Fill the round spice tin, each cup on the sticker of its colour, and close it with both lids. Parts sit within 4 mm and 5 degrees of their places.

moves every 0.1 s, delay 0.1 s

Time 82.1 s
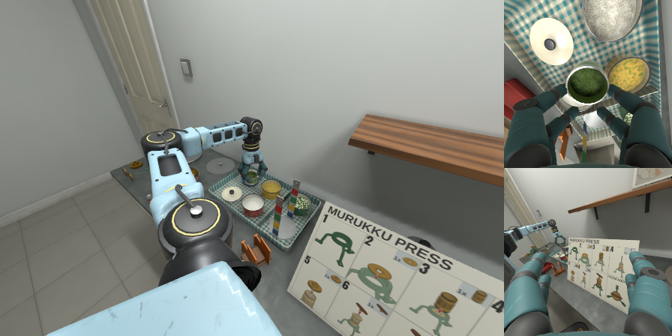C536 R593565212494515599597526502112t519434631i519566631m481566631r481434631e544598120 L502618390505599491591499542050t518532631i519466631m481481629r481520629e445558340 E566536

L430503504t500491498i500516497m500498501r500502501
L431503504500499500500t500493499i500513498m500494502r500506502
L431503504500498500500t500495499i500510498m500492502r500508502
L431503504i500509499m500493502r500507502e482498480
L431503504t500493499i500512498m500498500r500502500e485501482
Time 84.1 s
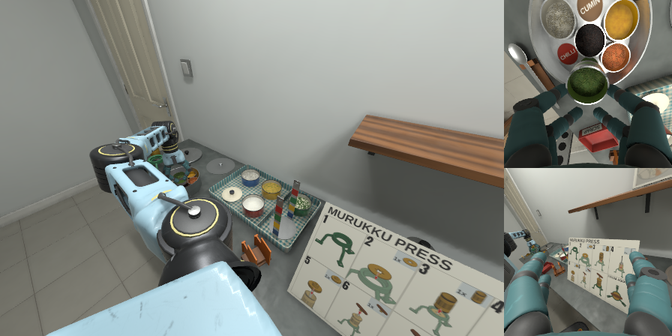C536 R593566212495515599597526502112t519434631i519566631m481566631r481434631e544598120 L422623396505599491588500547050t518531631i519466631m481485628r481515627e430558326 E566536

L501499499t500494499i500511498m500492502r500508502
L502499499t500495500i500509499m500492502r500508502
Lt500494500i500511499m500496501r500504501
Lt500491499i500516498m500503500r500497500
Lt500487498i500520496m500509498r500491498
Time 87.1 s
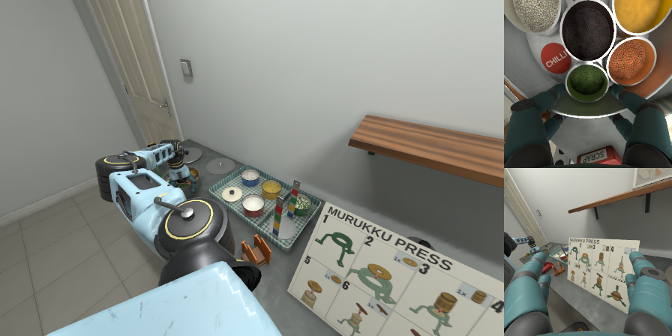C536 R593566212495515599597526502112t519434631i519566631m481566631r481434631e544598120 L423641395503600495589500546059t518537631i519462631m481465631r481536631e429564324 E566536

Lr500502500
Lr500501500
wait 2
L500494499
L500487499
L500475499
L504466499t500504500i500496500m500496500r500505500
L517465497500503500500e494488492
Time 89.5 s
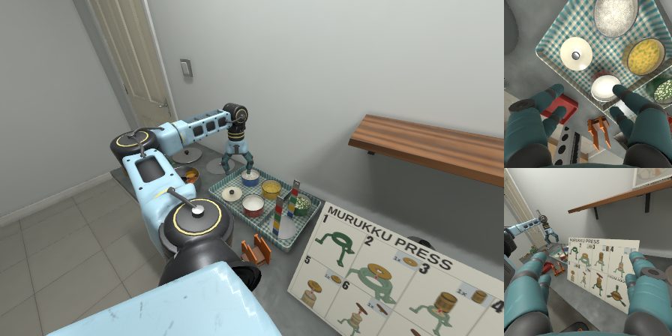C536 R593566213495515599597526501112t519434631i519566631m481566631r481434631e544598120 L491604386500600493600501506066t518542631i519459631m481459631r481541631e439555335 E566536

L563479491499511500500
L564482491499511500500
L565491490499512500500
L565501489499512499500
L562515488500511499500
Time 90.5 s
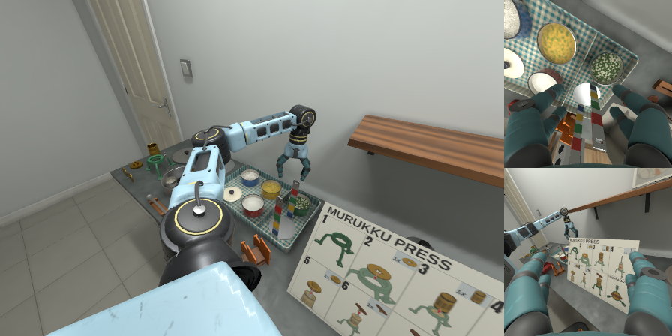C536 R593566212495515599597526501112t519434631i519566631m481566631r481434631e543598120 L544606378497600490596500474066t518542631i519459631m481459631r481541631e476561351 E566536

L548539473500509499500
L545537467500509499500
L539533460500509499500
L533529452500508499500
L524525445500506499500e515509496
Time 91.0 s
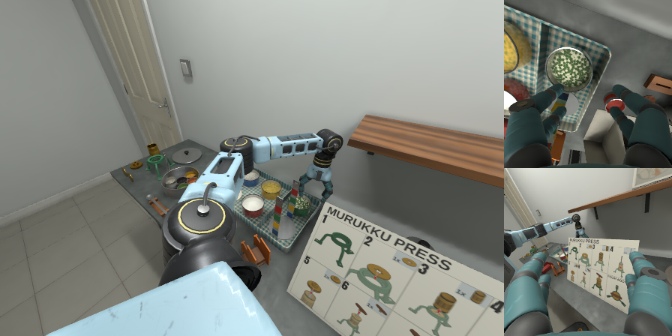C536 R593566212495515599597526501112t519434631i519566631m481566631r481434631e543598120 L564622366495599490592501461066t518542631i519459631m481459631r481541631e493567351 E566536

L515520440500505499500e510507497
L505514441e504503499
L499510447e502505499
L496506460e499502500
L496504473e499502500
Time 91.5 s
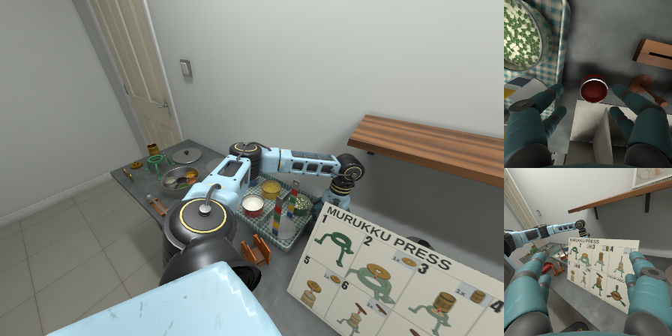C536 R592566212494515599597526502112t519434631i519566631m481566631r481434631e543598120 L571631342495600491589500455066t518542631i519459631m481459631r481541631e497570350 E566536

L497501486e500501500
hold
hold
hold
hold
hold
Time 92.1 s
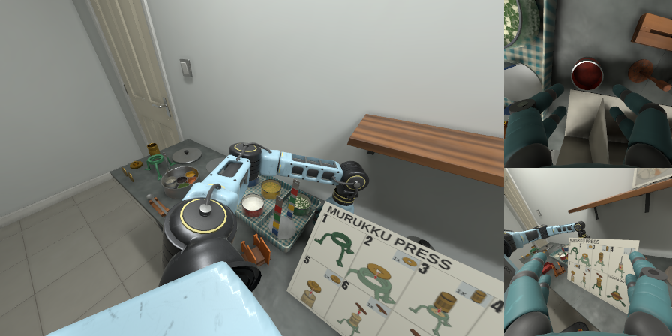C536 R593566212494515599597526502112t519434631i519566631m481566631r481434631e543598120 L570632335496599491589500455066t518542631i519459631m481459631r481541631e497570350 E566536

L498500500
hold
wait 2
L499505500
L498510499
L498518499
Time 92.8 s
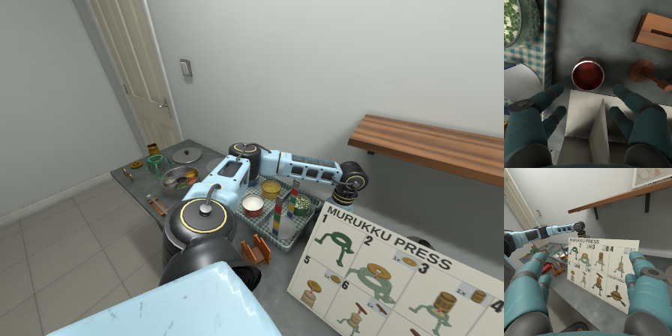C536 R593566212494515599597526502112t519434631i519566631m481566631r481434631e543598120 L570632336496599491589500455066t518542631i519459631m481459631r481541631e497570350 E566536

L499522499
L499522500
L499518500500500500500
L499510500
hold
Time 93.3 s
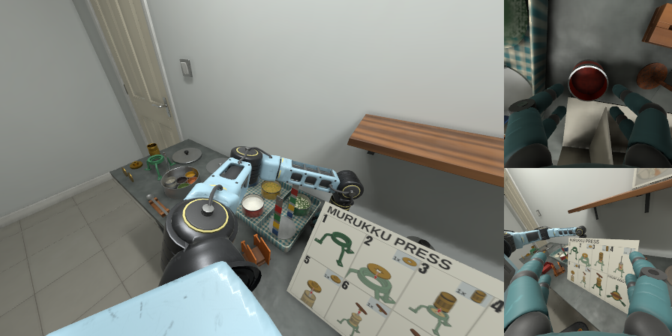C536 R593566212495515599597526501112t519434631i519566631m481566631r481434631e543598120 L570640335495599491589500455066t518542631i519459631m481459631r481541631e497573349 E566536

L499501500
Lt500494500i500506500m500507500r500494500
Lt500488500i500512500m500512500r500488500
Lt500492500i500508500m500507500r500492500
Li500506500m500506500r500494500
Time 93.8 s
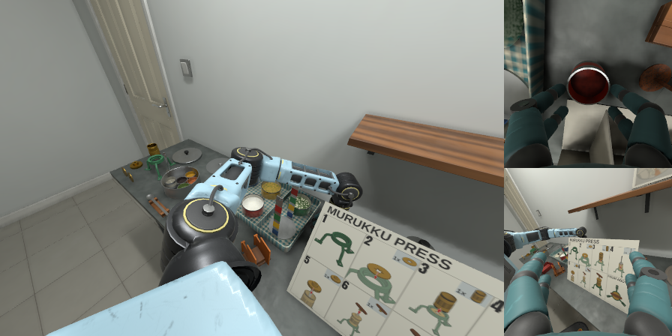C536 R593566212494515599597526502112t519434631i519566631m481566631r481434631e543598120 L570642335495599491589500455056t518536631i519463631m481464631r481537631e497574349 E566536

Lt500494499i500510498m500509498r500491498
Lt500490498i500517497m500515497r500486497
hold
Lt500486498i500520496m500512498r500488498
hold
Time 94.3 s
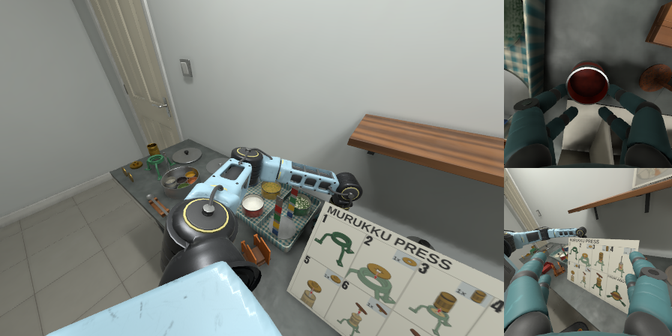C536 R593566212494515599597526502112t519434631i519566631m481566631r481434631e543598120 L570642335495599491589500455050t518533631i519466631m481479629r481522629e497574349 E566536

hold
Lt500489498i500518496m500499500r500501500
Lt500492499i500514498m500495502r500505502
Lt500493499i500511498m500492502r500508502
L499496500t500495500i500508499m500491502r500509502
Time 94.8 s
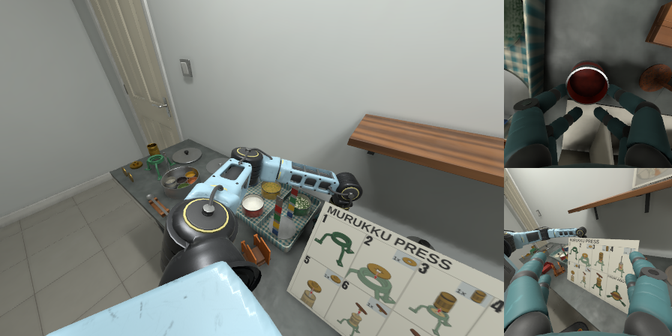C536 R593566212494515599597526502112t519434631i519566631m481566631r481434631e543598120 L570642335495599491589500455050t518532631i519466631m481483629r481518629e497574349 E566536

L499492500i500507499m500493501r500507501
L502485506t500493499i500512498m500499500r500501500
L507480517t500489498i500517497m500506498r500494498
L511475530t500487497i500521496m500510497r500490497
L513472539500499500500t500486497i500522495m500510497r500490497
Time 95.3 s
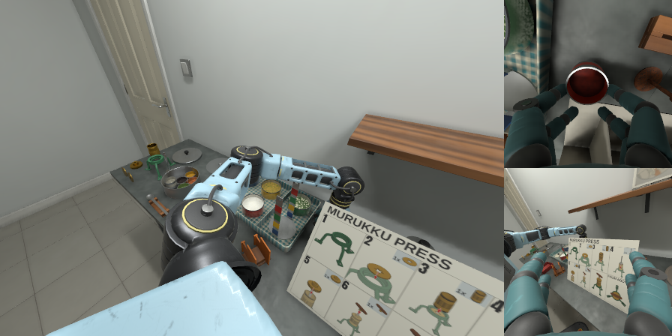C536 R593566212495515599597526502112t519434631i519566631m481566631r481434631e543598120 L571637339495599491589500455050t518532631i519466631m481480629r481521629e498572349 E566536

L509472542500497500500t500487498i500520496m500505499r500495499
L501474541501494500500t500490499i500518497m500499501r500501501
L492477539501491500500t500492499i500514498m500494502r500506502
L483480536501489500500t500493499i500511498m500492502r500508502
L478481534501487500500t500494499i500509499m500492502r500508502
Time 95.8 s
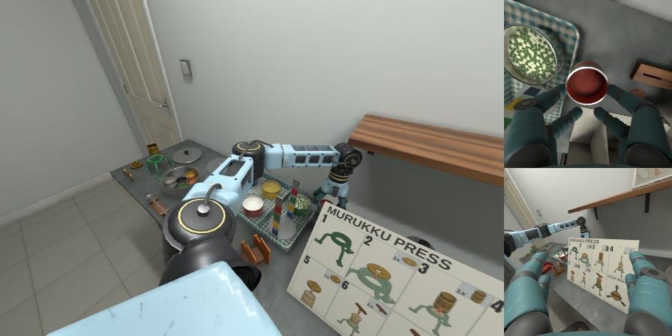C536 R592566212495515599597526502112t519434631i519566631m481566631r481434631e543598120 L573626356496599490592500462050t518532631i519466631m481483628r481518629e500569349 E566536

L475482532500486500500t500495499m500494501r500506501
L474482531500485500500t500493499i500513498m500500501r500501500
L474483531500485500500t500489499i500518497m500506499r500494499
L473483531501485500500t500487497i500522495m500510497r500490497
L473482531501485500500
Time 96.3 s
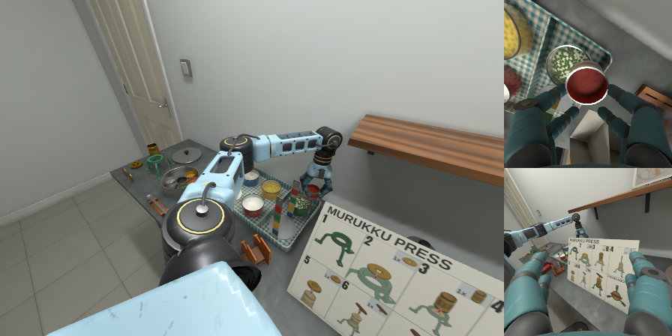C536 R593566212494515599597526502112t519434631i519566631m481566631r481434631e543598120 L563619370498599489598500482050t518532631i519466631m481480629r481521629e492566351 E566536

L473481530501485500500t500490498i500517497m500502499r500498499
L471478528500484500500t500492499i500514498m500495502r500504502
L470477526500483501500t500494499i500511498m500492502r500508502
L470475523500483501500t500495500i500509499m500492502r500508502
L475478518500486501500i500508499m500494501r500507501
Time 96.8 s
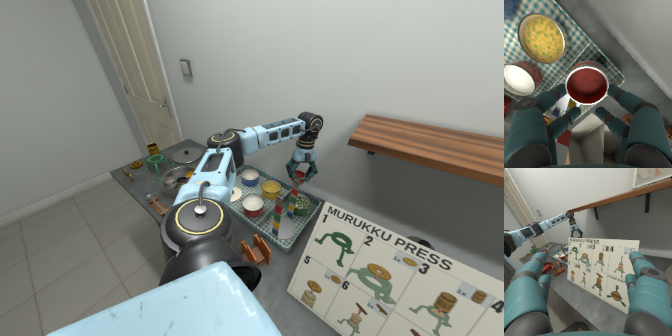C536 R593566212494515599597526502112t519434631i519566631m481566631r481434631e543598120 L551610383501599489600500506050t518532631i519466631m481480629r481520629e484563352 E566536

L481483512500490500500t500493499i500513498m500499500r500501500
L488490507500493500500t500489498i500518497m500506499r500494499
Lt500487497i500521495m500510497r500489497
L498497500
Lt500489498i500518497m500503499r500497499
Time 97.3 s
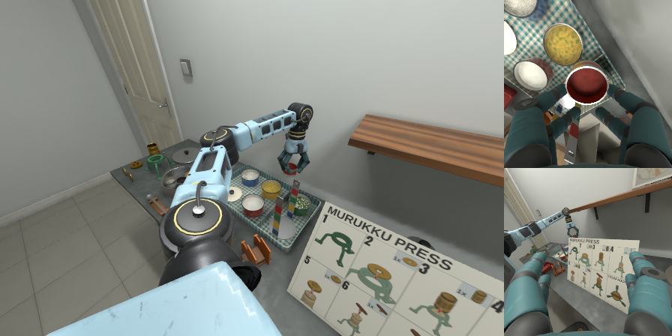C536 R593566212494515599597526502112t519434631i519566631m481566631r481434631e543598120 L545605387502599489598500519049t518531631i519466631m481484628r481517628e480561352 E566536

Lt500492499i500514498m500496502r500504502
Lt500494499i500511498m500493502r500508502
Lt500495499i500510499m500492502r500509502
Lt500496499i500508499m500493501r500507501
Lt500494500i500510499m500497501r500503501
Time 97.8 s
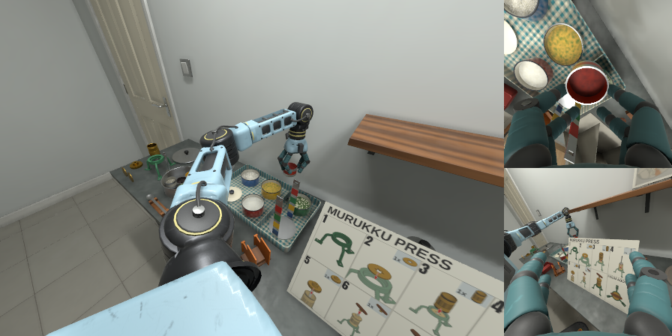C536 R593566212494515599597526502112t519434631i519566631m481566631r481434631e543598120 L545605387502599489598500519050t518532631i519466631m481479629r481522630e480561352 E566536

Lt500490498i500516497m500504499r500496499
Lt500487497i500521495m500510497r500490497
Lt500487497i500522495m500510497r500490497
Lt500489498i500519496m500505499r500495499
Lt500491499i500516497m500498501r500502501
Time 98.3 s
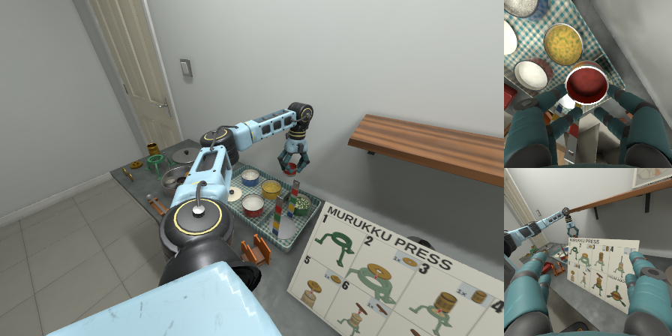C536 R593566212494515599597526502112t519434631i519566631m481566631r481434631e543598120 L545605387502599489598500518049t518531631i519466631m481485627r481516628e480561352 E566536

Lt500493499i500513498m500494502r500506502
Lt500495500i500510499m500491503r500509503
Lt500495500i500508499m500492502r500508502 B498503500
Lm500494501 B493508500
Lt500493499i500511499m500500499r500500499 B488514500
Lt500490498i500515497m500505498r500495498 B484519500
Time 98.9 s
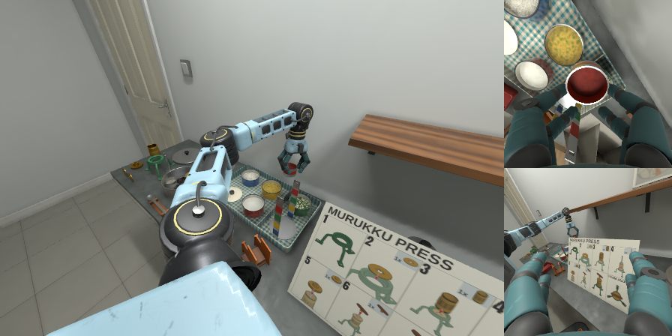C536 R592566212494514599596526502112t519434631i519566631m481566631r481434631e542598120 L544605387501599489598501518050t518532631i519466631m481477630r481524630e479561352 E566536

Lt500488498i500518497m500508498r500491498 B479525500
Li500519496m500508498 B475530500
L499500500t500489498i500518497m500504499r500496499 B471535500
Lt500492499i500514498m500498501r500502501 B467539500
Lt500494499i500512499m500494502r500506502 B463544499
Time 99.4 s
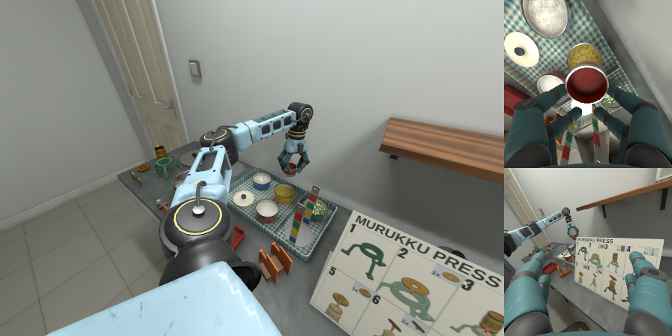C536 R592566212494515599596526502112t519434631i519566631m481566631r481434631e543598120 L544605387501599489598501518049t518531631i519466631m481484628r481517628e480561352 E566536

Lt500495499i500510499m500493502r500507502 B460547499
Lt500496499i500508499m500493501r500507501 B458550500
Lm500495501 B456553500
Lt500493499i500511498m500499500r500500499 B454555500
Lt500490499i500516497m500506499r500494499 B453556499
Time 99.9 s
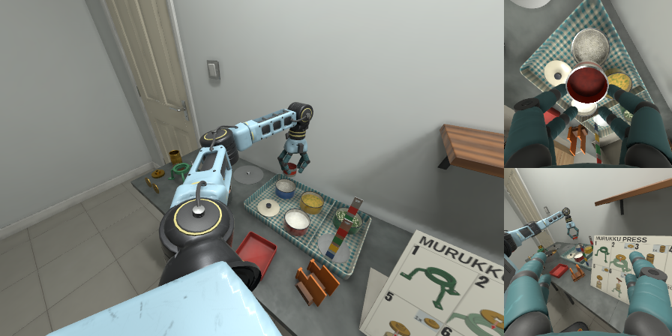C536 R592566212494515599597526502112t519434631i519566631m481566631r481434631e543598120 L545605387502599489598500518050t518532631i519466632m481476630r481524630e480561352 E566536

Lt500487497i500521495m500512497r500489497 B452557499
Lt500487497i500522495r500490497 B452557499
Lt500489498i500518497m500504499r500496499 B452557500
Lt500492499i500514498m500497501r500503501 B453556500
Lt500493499i500512498m500493502r500507502 B454555500
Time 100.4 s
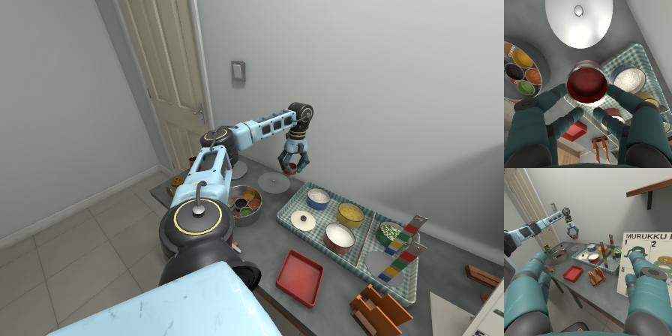C536 R593566212495515599597526502112t519434631i519566631m481566631r481434631e543598120 L545605387502599489598500518049t518531631i519466631m481486628r481515628e480561352 E566536

Lt500495499i500510498m500492502r500508502 B456552500
Lt500496500i500508499m500492502r500507502 B458550500
Lr500506501 B461547499
Lt500493499i500512498m500501500r500499500 B464543499
Lt500489498i500517497m500507498r500493498 B468538500
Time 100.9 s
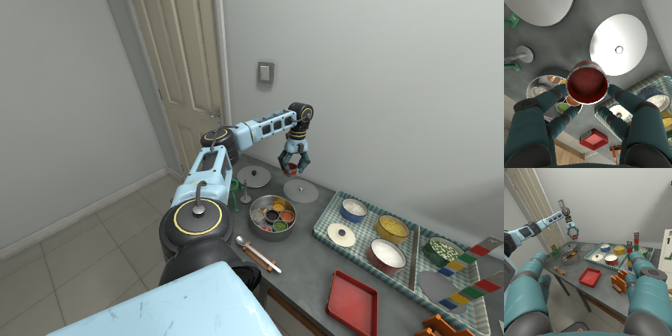C536 R593565212495515599597526501112t519434631i519566631m481566631r481434631e544598120 L545605387502599489598500518050t518532631i519466631m481477630r481524630e481561352 E566536

Lt500487497i500520496m500510497r500490497 B471534500
Lt500488498i500519497m500507498r500493498 B475530500
Lt500491498i500516497m500501499r500499500 B480524500
Lt500493499i500512498m500495501r500505501 B485519500
Lt500494500i500510499m500493502r500507502 B489513500
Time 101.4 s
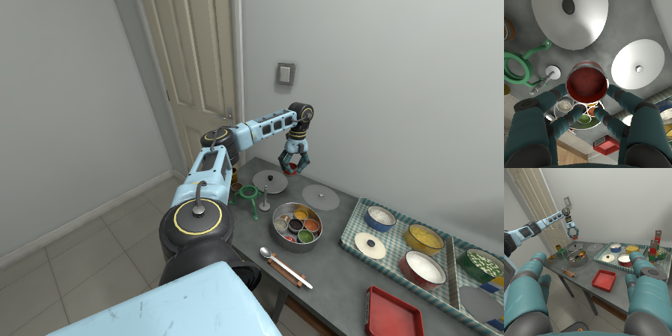C536 R593565212495515599597526501112t519434631i519566631m481566631r481434631e544598119 L545605387502599489598500518049t518531631i519466631m481484628r481516628e481561351 E566536

Lt500495500i500509499m500493502r500507502 B494507500
hold
Lt500494499i500510499m500498501r500502501
Lt500492498i500513498m500502499r500498499
Li500515498m500504499r500496499
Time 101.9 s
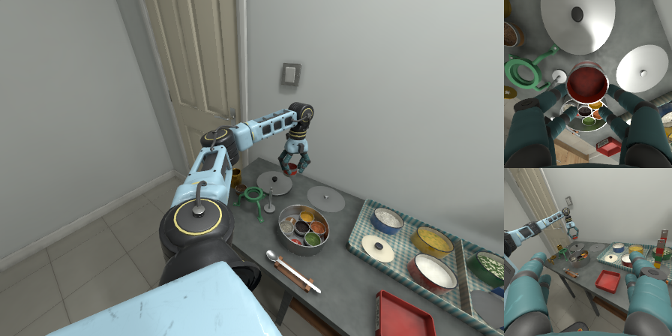C536 R593566212495515599597526501112t519434631i519566631m481566631r481434631e543598120 L545605387502599489598500518050t518532631i519466631m481477630r481524630e481561352 E566536

Li500514498
Lt500492499
Lr500499500
hold
Lt500493499i499512498m500498500r500502500
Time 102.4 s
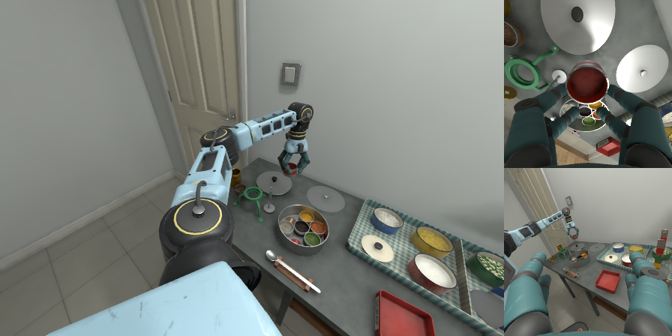C536 R593566212495515599597526501112t519434631i519566631m481566631r481434631e543598120 L545605387502599489598500518049t518532631i519466632m481480629r481520629e480561352 E566536

Li499511498
Lt500494499i499510498m500497500r500503500
Li499511498m500499500r500501500
Lt500492499i499515498m500502500r500498500
L499495499t500489498i499518497m500506499r500494499
L499491497500501500500t500488498i499519496m500507498r500493498
L498495485500505500500t500489498i499517497m500504499r500496499
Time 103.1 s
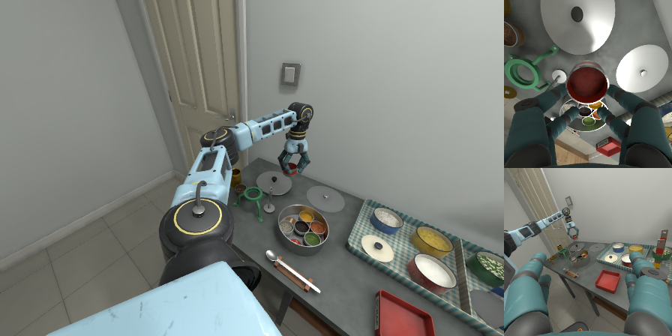C536 R593566212494515599597526502112t519434631i519566631m481566631r481434631e543598120 L545604387502599489598500518049t518532631i519466631m481480629r481521629e480561352 E566536

L497503471500510500500t500492499i499513498m500498501r500502501
L496512456500515500500t500493499i499511498m500494501r500506501
L495516446500519500500t500495500i499509499m500493502r500507502
L494519439500521500500i499508499m500494501r500507501
L494520437499522500500t500494499i499510499m500498501r500502501
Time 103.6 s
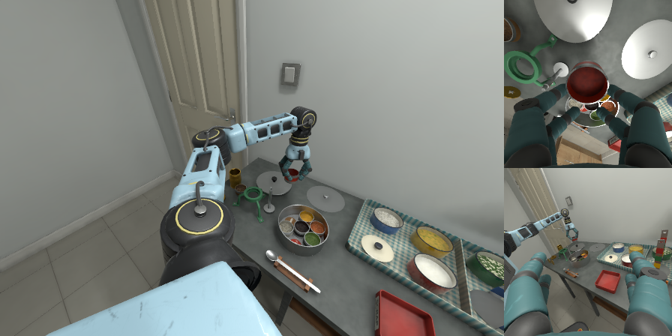C536 R593566212494515599597526502112t519434631i519566631m481566631r481434631e543598120 L544606375500599490600500503050t518532631i519466631m481479629r481521629e474561351 E566536

L494520436499522500500t500491498i499513498m500503499r500497499
L494520436499522500500t500489498i499516497m500506498r500493498
L494520437499522500500t500490498i499517497
L494520438499522500500t500491499i499515498m500502500r500498500
L494518443499520500500t500493499i499513498m500498501r500502501
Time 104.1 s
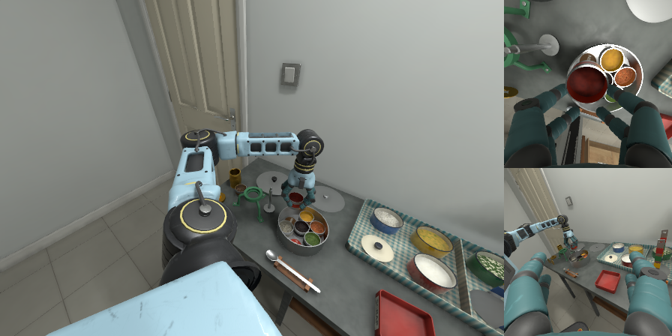C536 R593566212494515599597526502112t519434631i519566631m481566631r481434631e543598120 L542615349497600491596501472049t518531631i519466631m481481629r481519629e467561350 E566536

L495516449499518500500t500494499i499511498m500496501r500505501
L496512462499513500500t500495499i499509499m500495501r500506501
L497508474499509500500t500496499i499508499m500495501r500505501
L498504486499505499500t500494499i499510498m500498500r500501500
Lt500491498i499515497m500504499r500495499
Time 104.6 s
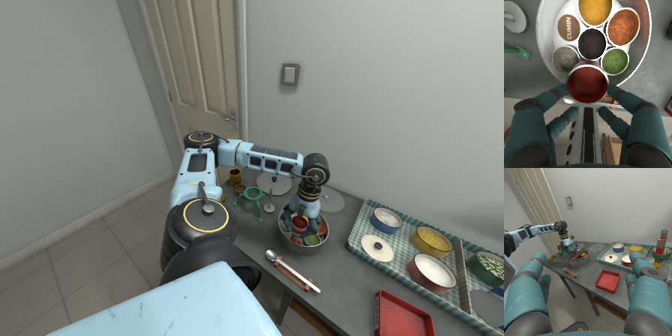C536 R593566213494515599597526502112t519434631i519566631m481566631r481434631e543598120 L540622330494600492586501450050t518532631i519466631m481477630r481524630e468562350 E566536

Lt500487497i499521495m500510497r500489497
Li499521495m500510497
Lt500488498i499519496m500506499r500495499
Lt500491499i499515498m500498501r500502501
L499501499t500494499i499511498m500492502r500508502
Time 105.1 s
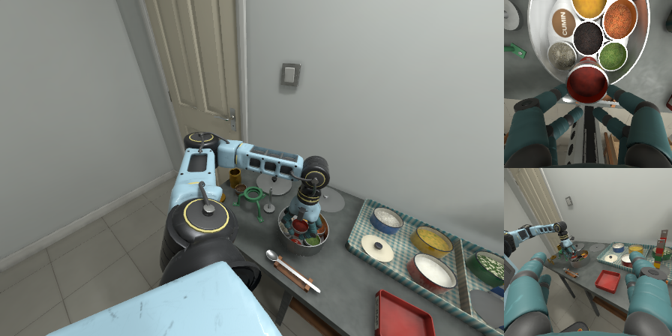C536 R593566212494515599597526502112t519434631i519566631m481566631r481434631e543598120 L540622328495599491585500448048t518531631i519467631m481486627r481515628e468562350 E566536

L499504498502500500500t500495499i499509499m500491502r500509502
L499508498503499499500t500496500i499508499m500492502r500508502
L498512497504499498500t500494500i499509499m500497501r500504501
L498514497504499498500t500491499i499514498m500503500r500497500
L497514496t500487497i499520496m500510497r500490497
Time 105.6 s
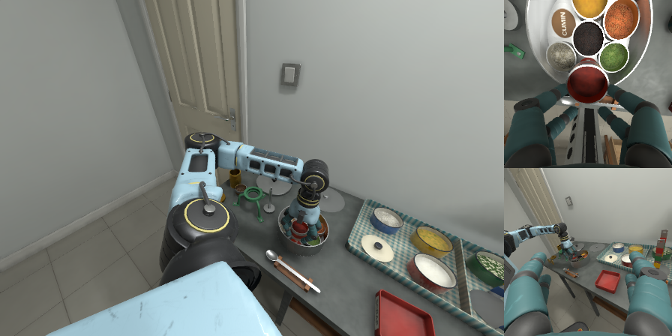C536 R593566212494515599597526502112t519434631i519566631m481566631r481434631e543598120 L540625328496600494586500448050t518532631i519466631m481477630r481524630e468563350 E566536

L498514497i499520496
L498514498t500490498i499516497m500503499r500497499
L498515499t500493499i499513498m500496501r500504501
L499516499t501495499i499510498m500493502r500507502
L499517499t501496500i499509499m500492502r500508502
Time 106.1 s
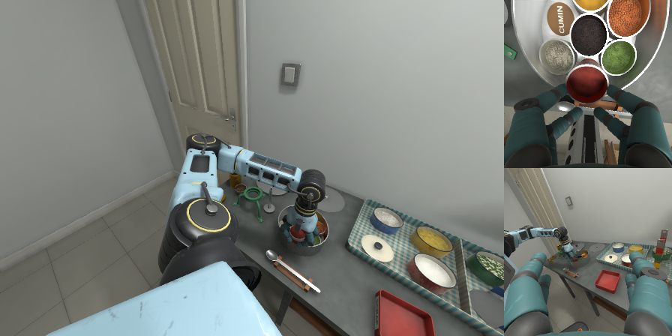C536 R593566212494515599597526502112t519434631i519566631m481566631r481434631e543598120 L539631327497600496586501449049t518531631i519466631m481484628r481517628e468564350 E566536

L500519500i499508499
L500519500t500493499i499511498m500499500r500501500
L500517500t500490499i499515498m500505499r500495499
L499513499t500495499i499509499m500503499r500497499
Lt500501500i500501500m500499500r500501500
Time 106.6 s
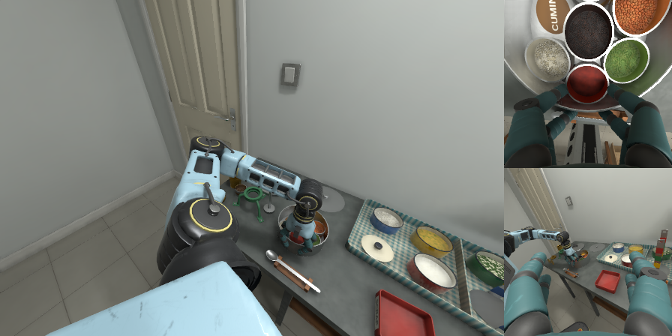C536 R593566212495515599597526501112t519434631i519566631m481566631r481434631e543598120 L539639327497600496586501449049t519532631i519466631m481478630r481523630e470566350 E566536

Lt500503500i500498500m500495501r500505501
Lt500504500i500496500m500493501r500507501
Lt500506500i500493500m500487501r500513501
Lt500504500i500495500m500488501
Lt500501500i500500499r500509501
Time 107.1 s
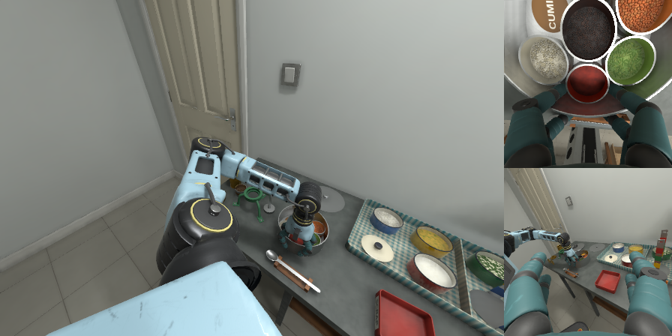C536 R593566212494515599597526502112t519434631i519566631m481566631r481434631e543598120 L539641327497600496586501449057t519536631i519462631m481473630r481528630e470566350 E566536

Lm500495500
Li500502500m500497500
Lr500501500
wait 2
L500494500
L500488500
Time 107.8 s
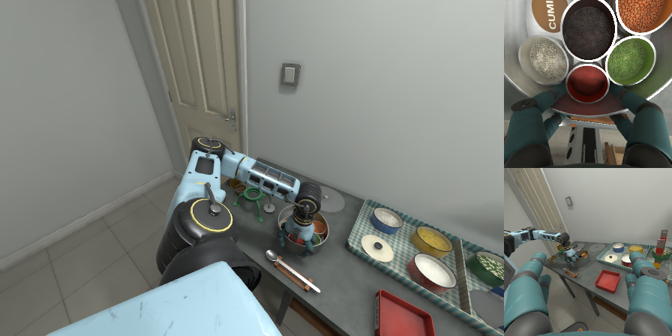C536 R593566212494515599597526502112t519434631i519566631m481566631r481434631e543598120 L539641327497600496586501449058t519537631i519463631m481463631r481537631e470566350 E566536

L499476500
L497468502500499500500t500504500i500496500m500495500r500505500
L488468511500494500500
L476475523499489500500
L464482534499483500500
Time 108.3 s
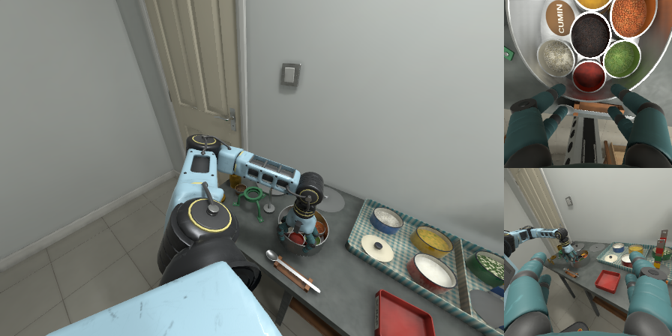C536 R593566212494515599597526502112t519434631i519566631m481566631r481434631e543598120 L538632328497600496587501450063t519540631i519461631m481460631r481540631e467563350 E566536

L457486541499480501500e452478482
L453487545499478501500e453480477
L453487546498477501500e456484475
L453488546498477500500
L454488546499477500500
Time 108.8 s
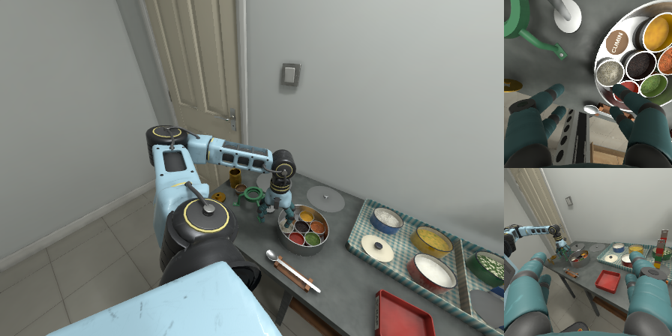C536 R593566212494515599597526502112t519434631i519566631m481566631r481434631e544598120 L522625345498600493597500477066t519541631i519459631m481459631r481541631e448554342 E566536

L455490549499478501500
L458492551500479501500
L462495555500479501500
L465498557500480500500e499501499
L469501559499481500500e506505506
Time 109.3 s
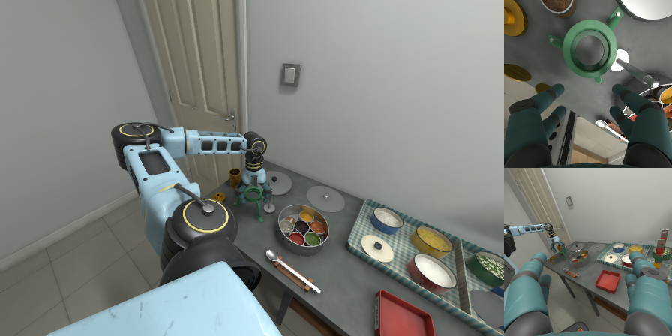C536 R593566213494515599597526502112t519434631i519566631m481566631r481434631e544598120 L503621366501600491600500510066t519541631i519459631m481458631r481541631e438550334 E566536

L473504559500482500500e511509511
L478507555500484500500
L482512548501487500500
L488520535501491501500
L494526521501494501500
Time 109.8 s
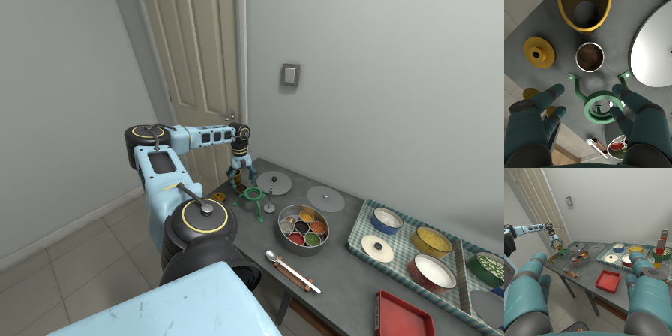C536 R593566212495515599597526501112t519434631i519566631m481566631r481434631e544598120 L492623390504599489594500535066t519541631i519459631m481458631r481541631e442553338 E566536

L501524507
L504517497
L504508494
hold
hold
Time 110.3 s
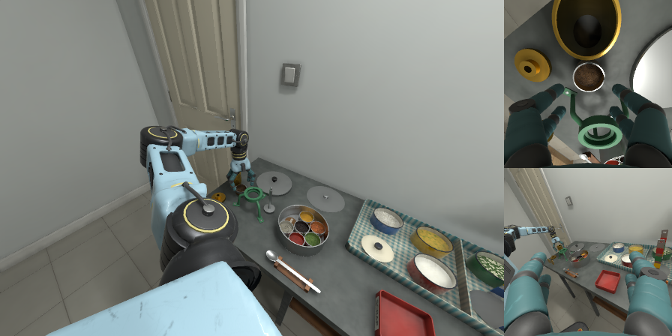C536 R593566212495515599597526501112t519434631i519566631m481566631r481434631e543598120 L491632395504599490592500540066t519541631i519459631m481458631r481541631e446555341 E566536

hold
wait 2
L501504499
L501510499
L501518499
L501522499
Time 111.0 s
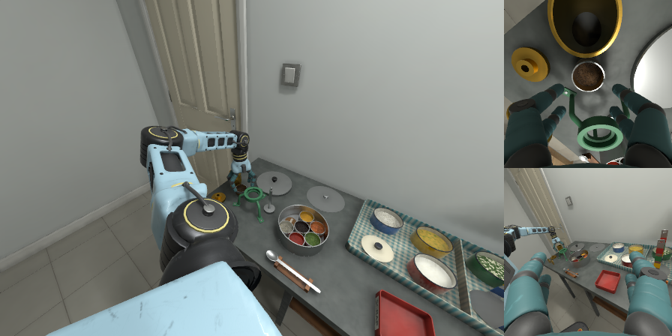C536 R593566212495515599597526502112t519434631i519566631m481566631r481434631e544598120 L492633395504599490592500540066t519541631i519459631m481458631r481541631e447555341 E566536

L501522499
L500518499
L499510499
hold
hold
